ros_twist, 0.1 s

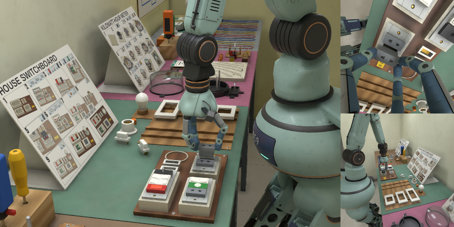R 275 79 87, -1 -2 -100, 90 -44 0, 31, tips 0 -49 147, 9 6 146, -8 6 146. Base. Camera 548 1079 611, -18 -90 -39, -98 21 -3

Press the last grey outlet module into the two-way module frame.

twist: {linear: {x: 0.001, y: 0.009, z: -0.031}, angular: {x: 0.04, y: -0.12, z: 0.08}}
gripper: {position: 0.016}
thumb: {thumb_x: 0.000, thumb_y: 0.000, thumb_z: 0.000}
index: {index_x: 0.000, index_y: 0.000, index_z: 0.000}
middle: {middle_x: 0.000, middle_y: 0.000, middle_z: 0.000}
cmd_vel: {linear: {x: 0.000, y: 0.000}, angular: {z: 0.00}}
